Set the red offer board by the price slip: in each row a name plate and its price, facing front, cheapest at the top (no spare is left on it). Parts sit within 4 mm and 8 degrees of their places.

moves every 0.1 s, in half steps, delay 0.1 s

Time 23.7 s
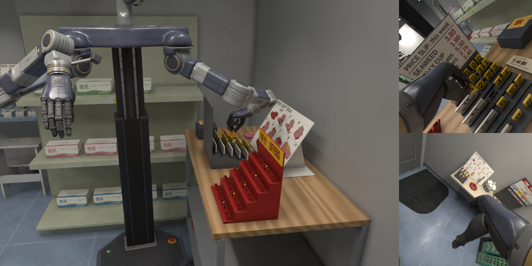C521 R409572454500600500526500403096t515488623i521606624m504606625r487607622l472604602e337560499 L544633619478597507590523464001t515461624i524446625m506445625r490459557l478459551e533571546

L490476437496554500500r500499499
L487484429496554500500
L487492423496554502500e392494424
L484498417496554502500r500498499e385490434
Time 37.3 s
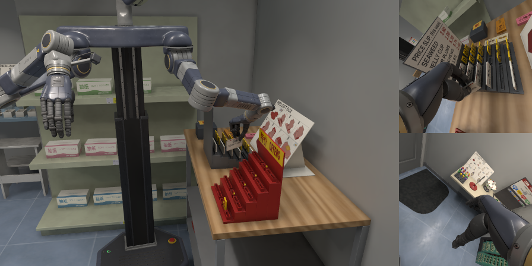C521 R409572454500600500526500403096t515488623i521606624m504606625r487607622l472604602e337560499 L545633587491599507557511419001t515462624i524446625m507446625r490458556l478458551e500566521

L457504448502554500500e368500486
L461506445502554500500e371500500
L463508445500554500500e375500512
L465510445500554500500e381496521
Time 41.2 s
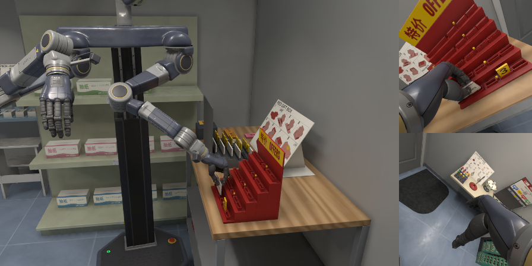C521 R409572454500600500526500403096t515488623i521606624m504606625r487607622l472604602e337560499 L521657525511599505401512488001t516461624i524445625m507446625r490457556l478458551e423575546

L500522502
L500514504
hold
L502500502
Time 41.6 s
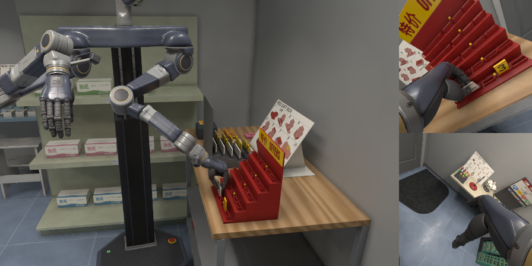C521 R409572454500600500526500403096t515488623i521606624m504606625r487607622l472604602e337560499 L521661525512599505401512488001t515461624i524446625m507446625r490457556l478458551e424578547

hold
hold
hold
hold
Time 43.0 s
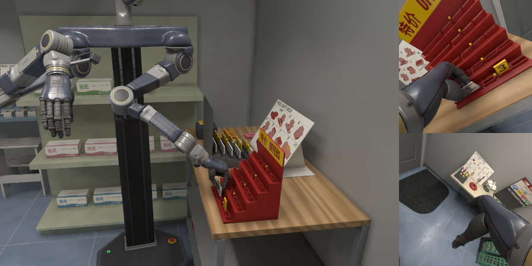C521 R409572454500600500526500403096t515488623i521606624m504606625r487607622l472604602e337560499 L521661525511599505401512488002t515462624i524445625m507445625r490457556l478458551e425578547

Lt500503500i500497500m500497500
L500496504t500504500i500496500m500496500
L502494504t500502500i500496500m500496500r500501502l500501501
L503480506500498502500t500501500m500497500r500502503l500501504e499482488
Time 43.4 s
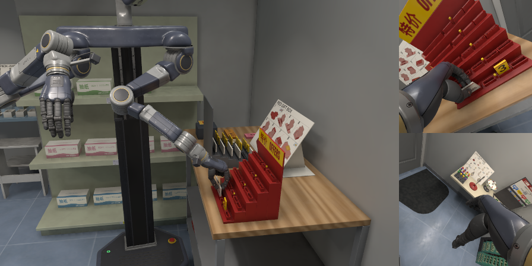C521 R409572454500600500526500403096t515488623i521606624m504606625r487607622l472604602e337560499 L521661525511599505401512488010t515466624i524441625m507442625r490457556l478458551e424578547

L503464510500492502500t500501500r500503504l500501503e497472484
L506456522500480500500r500501506l501501505e495472486
L509454533500468500500l500500503e503478484
L514450545500458500500r500500504l500500503e510478477
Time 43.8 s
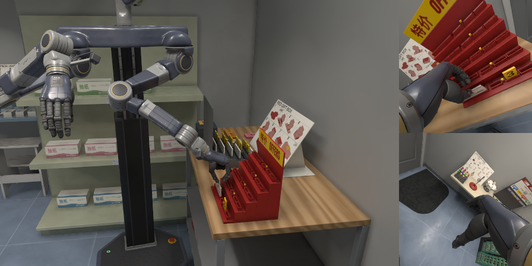C521 R409572454500600500526500403096t515488623i521606624m504606625r487607622l472604602e337560499 L522653529510599506403511478012t515467624i524439625m507439625r490460562l479460556e424573544

L519448552500450500500e517478470
L521452556500446500500r500500502l500500501e527480463
L521456558500446500500l500500501e534482459
L522462560500446500500e540488458
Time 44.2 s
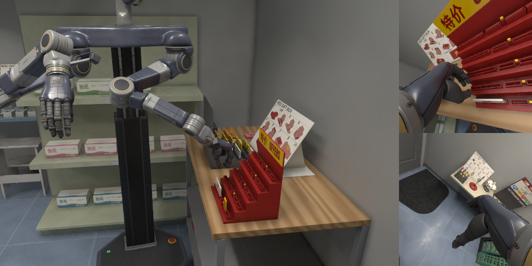C521 R409572454500600500526500403096t515488623i521606624m504606625r487607622l472604602e337560499 L526643540507599509418511443013t515467624i524439625m507439625r490460565l478460558e427568538

L522470562500444500500l501501501e550494457
L524476564500444500500l501501501e558498456
L526484564500446500500e566498456
L526490566500446498500e575502459
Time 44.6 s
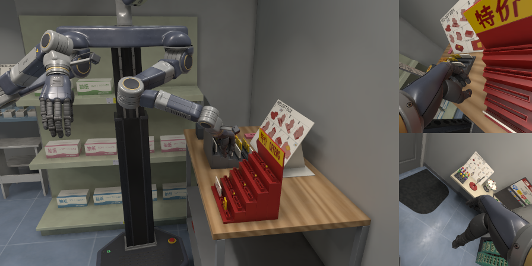C521 R409572454500600500526500403096t515488623i521606624m504606625r487607622l472604602e337560499 L531636555503599511453511412013t515467624i524439625m507439625r490459566l479461559e441566527

L526494566500446498500e581504462
L524496568500446500500e589510468
L524498568502446500500e598510473
L524498566502446500500e602506478
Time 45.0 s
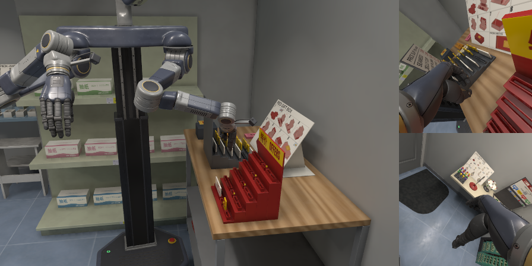C521 R409572454500600500526500403096t515488623i521606624m504606625r487607622l472604602e337560499 L535635567499599512488511401013t515467624i524439625m507439625r490459566l479461559e455567521

L524498564502446500500e607506486
L524500564502446500500e610508496
L524500566502446500500e615506505
L522500566500446500500
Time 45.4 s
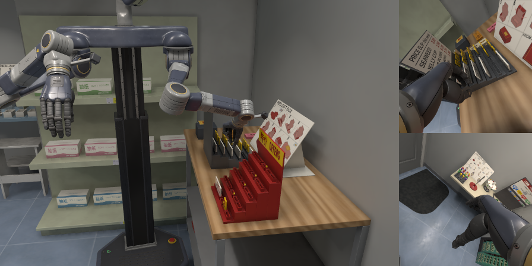C521 R409572454500600500526500403096t515488623i521606624m504606625r487607622l472604602e337560499 L541635581494599512528513405013t515467624i524439625m507439625r490459566l479461559e478568518

L520502566500444500500
L520504568502444500500
L520504568502446502500e613502548
L520508568500446500500e610498558
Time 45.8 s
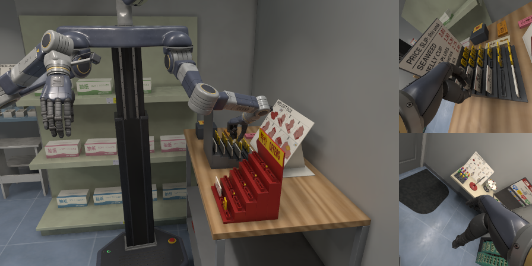C521 R409572454500600500526500403096t515488623i521606624m504606625r487607622l472604602e337560499 L545635595489599510565514425013t515467624i524439625m507439625r490459566l479461559e504570523

L520512568500446500500e605500571
L519516571502446500500e598504583
L519518573502446500500e591504594
L519524573500446500500e582504605
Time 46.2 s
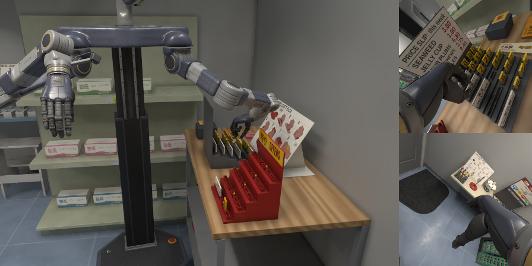C521 R409572454500600500526500403096t515488623i521606624m504606625r487607622l472604602e337560499 L550638610485599506589516458013t515467624i524439625m507439625r490459566l479461559e527570539

L519528571500446500500e571504614
L516530567502450498500e555504611
L514530561502454498500e540504609
L511530549500462500500e525504596
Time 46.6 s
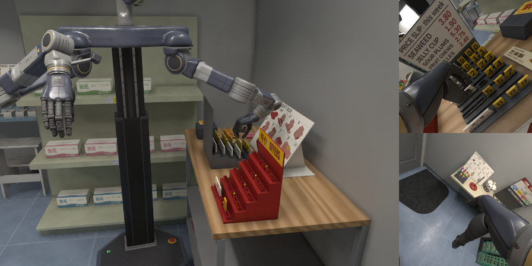C521 R409572454500600500526500403096t515488623i521606624m504606625r487607622l472604602e337560499 L554645624484599500599516496013t515467624i524439625m507439625r490459566l479461559e543571563

L506528538500472500500
L502524522500484498500
L501520508
L500512502
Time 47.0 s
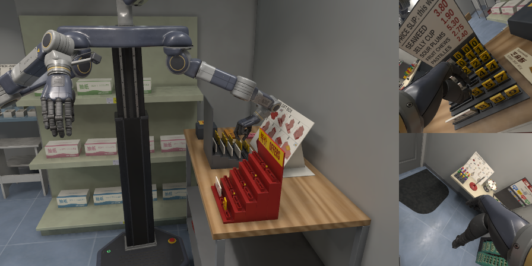C521 R409572454500600500526500403096t515488623i521606624m504606625r487607622l472604602e337560499 L556651631484599497598516514013t515467624i524439625m507439625r490459566l479461559e547573581

L498504502
hold
hold
hold
hold
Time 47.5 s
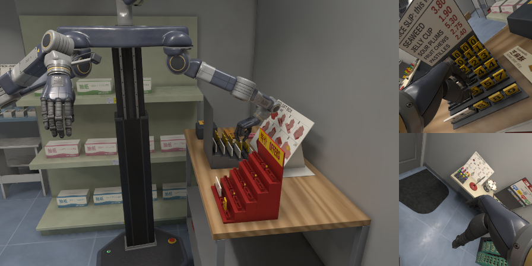C521 R409572454500600500526500403096t515488623i521606624m504606625r487607622l472604602e337560499 L556652631484599497598516514013t515467624i524439625m507439625r490459566l479461559e546574582

L496498500
hold
hold
hold
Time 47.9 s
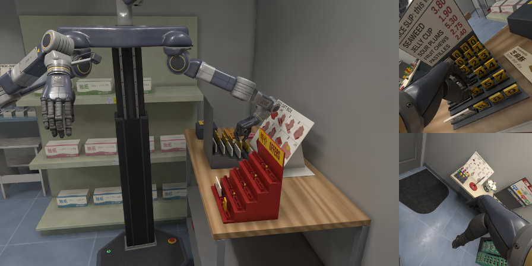C521 R409572454500600500526500403096t515488623i521606624m504606625r487607622l472604602e337560499 L555652631484599497598516514013t515467624i524439625m507439625r490459566l479461559e546574581

L496510500
L496522500500498500500
L496528502
L498526502
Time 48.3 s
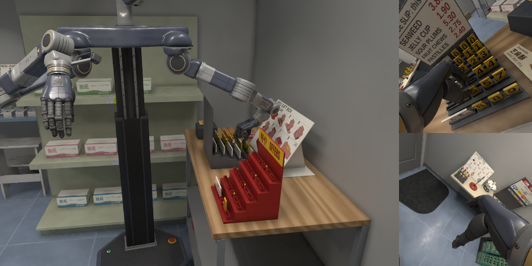C521 R409572454500600500526500403096t515488623i521606624m504606625r487607622l472604602e337560499 L555655631484599497598516514013t515467624i524439625m507439625r490459566l479461559e546575582

L498516502
hold
hold
hold
Lt500496500i500504500m500505500
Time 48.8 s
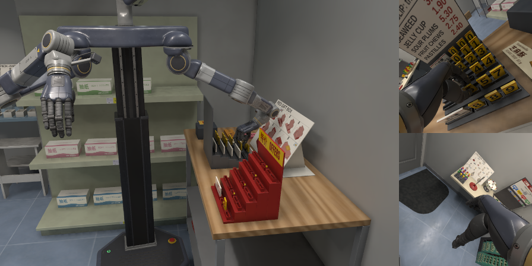C521 R409572454500600500526500403096t515488623i521606624m504606625r487607622l472604602e337560499 L555658631484599497598516514013t515467624i524439625m507439625r490459566l479461559e545577584

hold
Lt500496500i500504500m500505500
Lt500496500i500504500m500505500
Lt500496500i500504500m500505500
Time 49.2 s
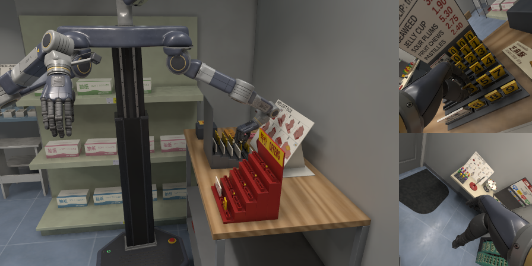C521 R409572454500600500526500403096t515488623i521606624m504606625r487607622l472604602e337560499 L555658631484599497598516514004t515463624i524444625m507444625r490459566l479461559e545577584

Lt500501500i500505500m500500499
Lt500497499i499501500m499502499
Lt501491497i499501499m499504498r500500498l500500499
Lt501487496i499502498m499506498r500500497l500500497
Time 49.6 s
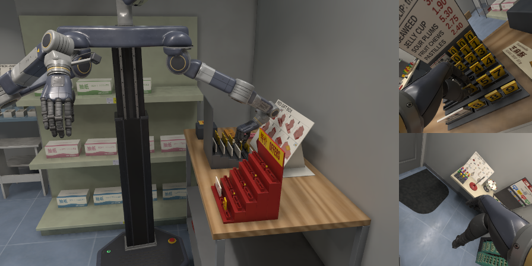C521 R409572454500600500526500403096t515488623i521606624m504606625r487607622l472604602e337560499 L555658631484599497598516514003t515464625i524446626m506446625r490459566l479461559e545577584

Lt501487496i499504498m500506497l501500497
Lt501489496i499505498r500500497
Lr500500497l501499498
L498488500500502500500l500500498
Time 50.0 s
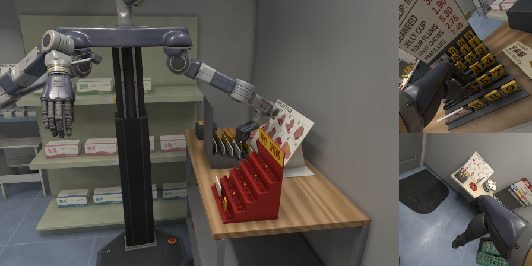C521 R409572454500600500526500403096t515488623i521606624m504606625r487607622l472604602e337560499 L555658631484599497598516514001t515462624i524446625m507446625r490460562l479461556e545577584

L498472496500504500500r500500497l500500498
L499456486502512500500l500500498e503478449
L497448472502526498500r500499497l500499498e497476420
L496444456502538498500e480480393
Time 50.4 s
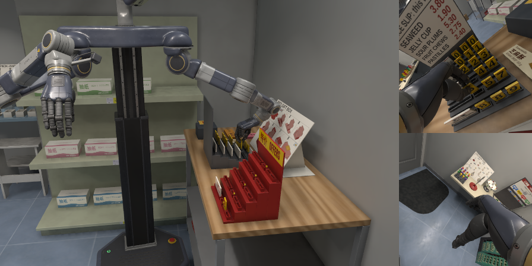C521 R409572454500600500526500403096t515488623i521606624m504606625r487607622l472604602e337560499 L555651629485599499599515507001t515462624i524446625m507446625r491460559l479460553e546575579

L493444444504548500500e463486379
L488448439504552500500r499499498l500499499e446488374
L484454435502554500500e431492380
L482460431502554500500e417494389
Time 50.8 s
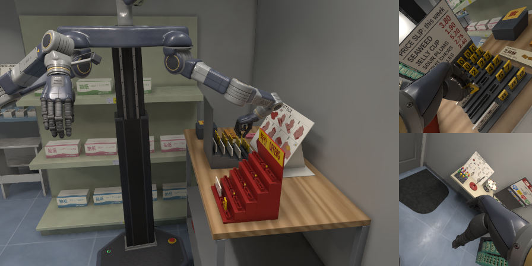C521 R409572454500600500526500403096t515488623i521606624m504606625r487607622l472604602e337560499 L554640617487599506595514472001t515462624i524446625m507447625r490458557l478459552e538571553

L477468430502554500500e404496398
L469478429500554500500e391500408
L465486425500556502500e378502419
L463492423502556502500e369500432
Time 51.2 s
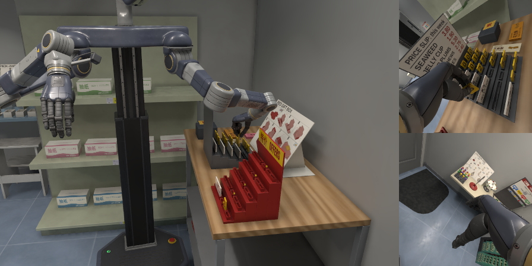C521 R409572454500600500526500403096t515488623i521606624m504606625r487607622l472604602e337560499 L549634601492599511576514436001t515462624i524446625m507447625r490458556l478459551e518570531

L461498421502554500500e365498448
L458502418500554500500
L458504416500554502500
L460508415500554502500e361496495
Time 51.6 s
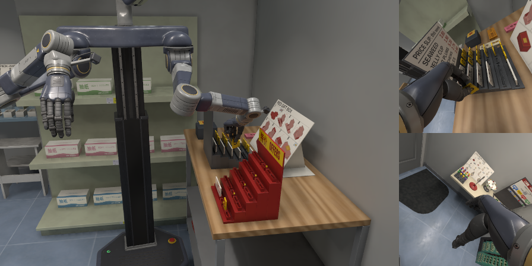C521 R409572454500600500526500403096t515488623i521606624m504606625r487607622l472604602e337560499 L539634581498599515538515409001t515462624i524446625m507447625r490458556l478459551e480570518

L462510413500554500500e368492508
L464508411502554500500e375494520
L468508411502554500500e388496528
L471508408500554500500e405498535
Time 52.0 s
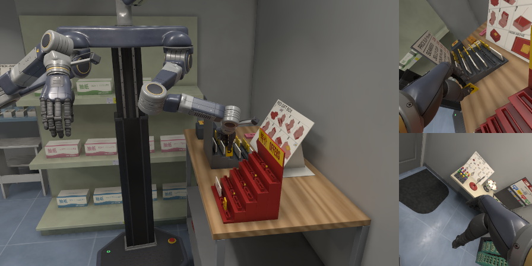C521 R409572454500600500526500403096t515488623i521606624m504606625r487607622l472604602e337560499 L532636563504599516503516401001t515462624i524446625m507447625r490458556l478459551e458569520

L475506406498554502500e421496535
L481504407498554502500e437496532
L485502407500554502500e450496529
L490504409500554504500e460498526
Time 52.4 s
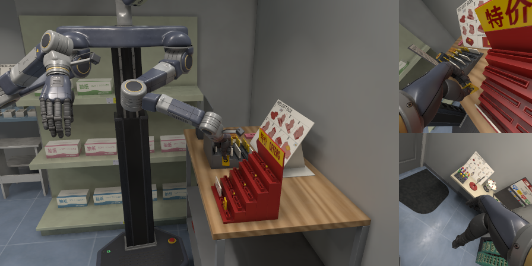C521 R409572454500600500526500403096t515488623i521606624m504606625r487607622l472604602e337560499 L527637543509599514463516408001t515462624i524446625m507447625r490458556l478459551e440568528

L492506412498556504500e470502523
L493510422498556504500e474508522
L494516432500554504500e478508520
L495524444500554502500e480512522
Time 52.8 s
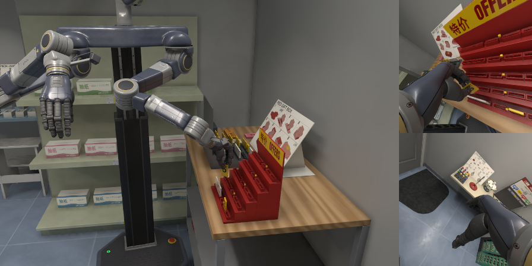C521 R409572454500600500526500403096t515488623i521606624m504606625r487607622l472604602e337560499 L525639524511599509428515432001t515462624i524446625m507447625r490458556l478459551e432569533

L496532456498554502500e480514524
L495538470498552502500e482516524
L496540480498548502500e488514519
L497540488498540502500
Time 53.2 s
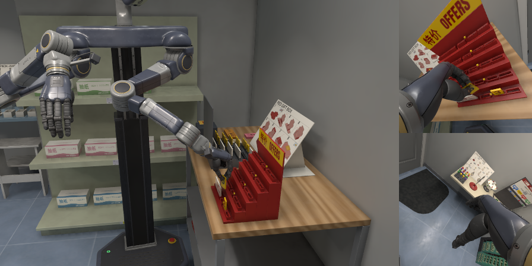C521 R409572454500600500526500403096t515488623i521606624m504606625r487607622l472604602e337560499 L524646514512599505407513465001t515462624i524446625m507447625r490458556l478459551e428571538

L497536492498530502500
L500532498500518502500
L500526500500510500500t500489497r500499499l500499499
L500518502
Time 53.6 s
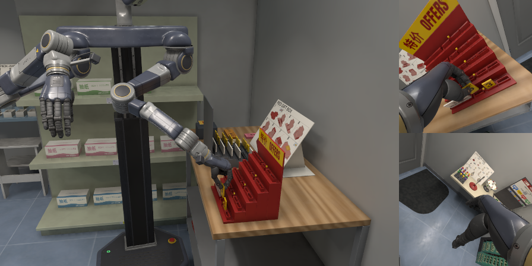C521 R409572454500600500526500403096t515488623i521606624m504606625r487607622l472604602e337560499 L523654512512599502402512484001t515462624i524446625m507447625r490458556l478459551e427574541

L500508502
L500502502
hold
hold
hold
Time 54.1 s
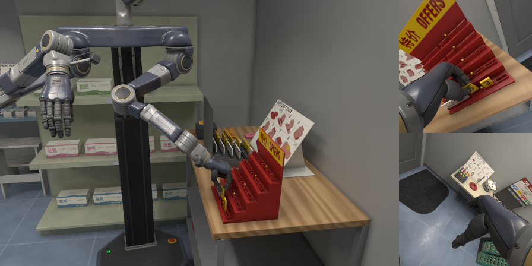C521 R409572454500600500526500403096t515488623i521606624m504606625r487607622l472604602e337560499 L523656512512599502402512485001t515462624i524446625m507447625r490457555l478458551e427576542

hold
L504500504
hold
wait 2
L502502504500506504500
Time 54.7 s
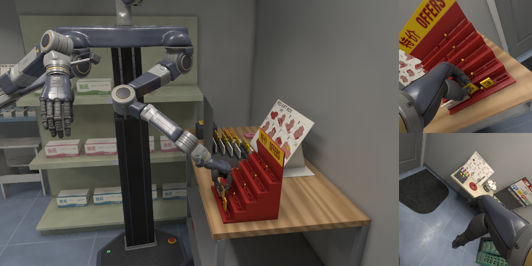C521 R409572454500600500526500403096t515488623i521606624m504606625r487607622l472604602e337560499 L523656512512599502402512485001t515462624i524446625m507447625r490457555l478458551e428576542

L504506504503510506500
L504512504500508504500e509494487
L502518502e508506495
L500522502500500500500e508514501
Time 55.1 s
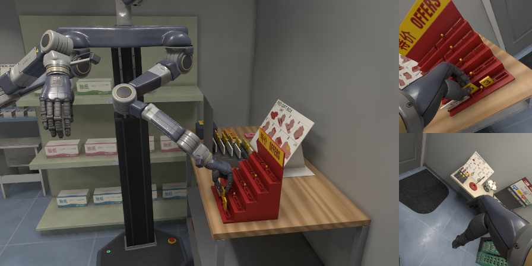C521 R409572454500600500526500403096t515488623i521606624m504606625r487607622l472604602e337560499 L524657512509600502401510490001t515462624i524446625m507447625r490457555l478458551e429575540

L500520504
L502512502
L502506502
hold
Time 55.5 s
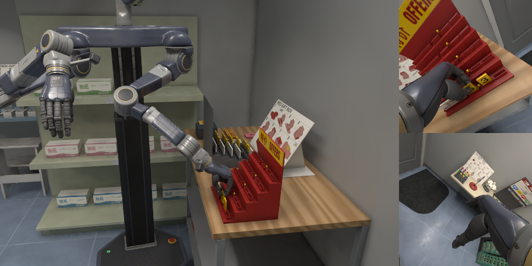C521 R409572454500600500526500403096t515488623i521606624m504606625r487607622l472604602e337560499 L524661512509600503401510490001t515462624i524446625m507447625r490457555l478458551e430577540

hold
L500500502t500494498i499502499m500503499
L498498502t500501500i500501500m500501500
Lt500502500i500499500m500499500
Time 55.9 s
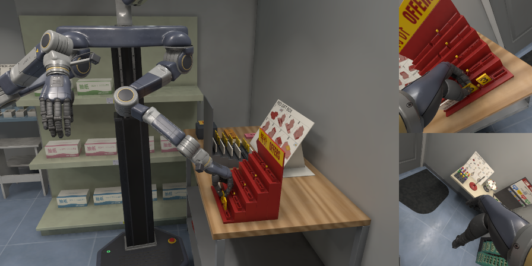C521 R409572454500600500526500403096t515488623i521606624m504606625r487607622l472604602e337560499 L524661512509600503401510490001t515462625i524445625m507446626r490457555l478458551e430577540

L498498502t500502500i500497500m500497500
L500496502t500503500i500496500m500496500
L500492502t500503500i500496500m500496500
L501482506500498500500m500496500r500501502l500501501
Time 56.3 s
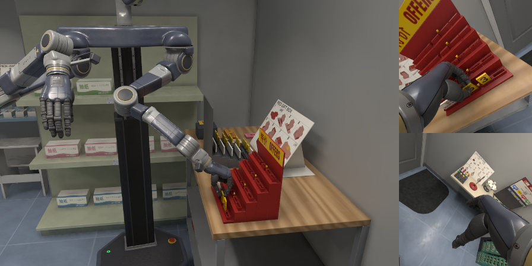C521 R409572454500600500526500403096t515488623i521606624m504606625r487607622l472604602e337560499 L523661512509600503401510490007t515465625i524443625m507444626r490457555l478458551e429577541

L501468512500492500500r500502506l501503503
L500456526498480502500r500501505l500501504
L500450538496468504500r500501507l500501503e495466486
L501448550496458504500l501502503e498462482
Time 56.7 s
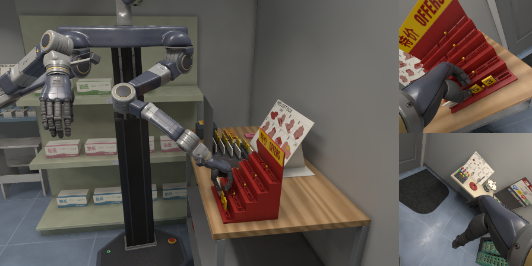C521 R409572454500600500526500403096t515488623i521606624m504606625r487607622l472604602e337560499 L523655515509600503402509483012t515467625i524440625m507440626r490459560l478460553e428573540

L503446558498452502500r500501504l501502503e504464480
L506446562498448502500r500500502l501501503
L508446564498448502500m499500500
L508450566500448502500
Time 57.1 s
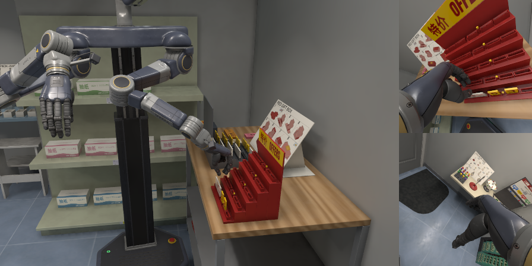C521 R409572454500600500526500403096t515488623i521606624m504606625r487607622l472604602e337560499 L523643526506600503414506450012t515467625i524440625m507440626r490460566l479462557e428565536

L510452563502448502500l500499501e527474469
L512454563502448502500e537474464
L516456567504448502500e543482464
L520458568506448501500l500500501e555486461
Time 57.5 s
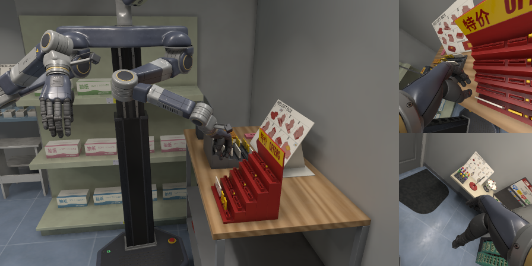C521 R409572454500600500526500403096t515488623i521606624m504606625r487607622l472604602e337560499 L525632540503600505440505420012t515467625i524440625m506440626r490460566l479461559e433559530

L522462568508448501500e565490460
L523464570510448503500e575498461
L525466572513448505500e587502462
L527470576513450505500e595500465
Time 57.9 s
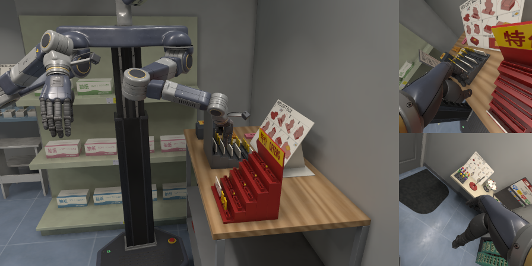C521 R409572454500600500526500403096t515488623i521606624m504606625r487607622l472604602e337560499 L530622557498599512480511403012t515467625i524440625m506440626r490460566l478461560e451557520

L527472580511450505500e604504472
L524476584511450507500e611506480
L522480590513450507500e617508489
L521484596513450507500e627514502
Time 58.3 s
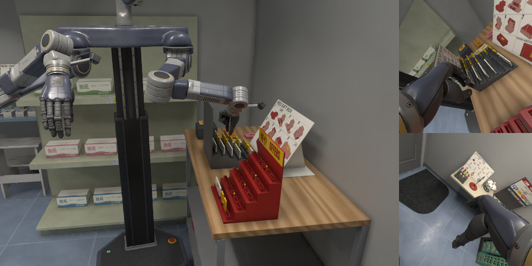C521 R409572454500600500526500403096t515488623i521606624m504606625r487607622l472604602e337560499 L534617572489598517513518403012t515467625i524440625m506440626r490460566l478461560e469558515

L517488601511450509500e632520516
L512496605511450509500e633522530
L506504608513450509500e629526544
L498512607513450509500e622528559
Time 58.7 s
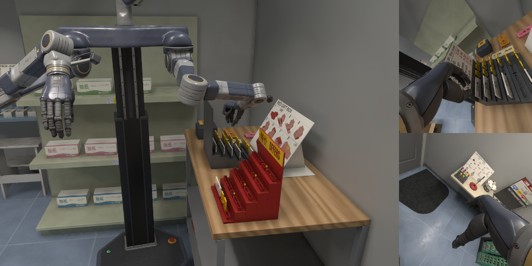C521 R409572454500600500526500403096t515488623i521606624m504606625r487607622l472604602e337560499 L538615593475595519547529416012t515467625i524440625m506440626r490460566l478461560e498561519

L490518605511450509500e615528572
L482524604511450509500e604532583
L477528599511450509500e593534594
L470530591511452509500e580534601
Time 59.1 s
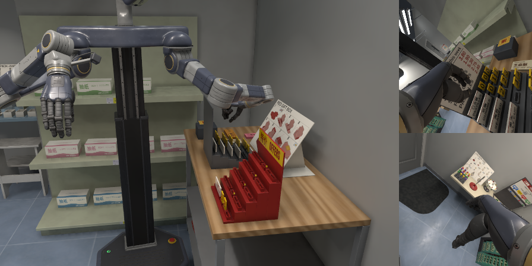C521 R409572454500600500526500403096t515488623i521606624m504606625r487607622l472604602e337560499 L535619619460591514574541446012t515467625i524440625m506440626r490460566l478461560e529570540

L464532584511452511500e566532606
L455536576511450511500e555530611
L450538571511450511500e541530615
L450538563509454511500e528528612
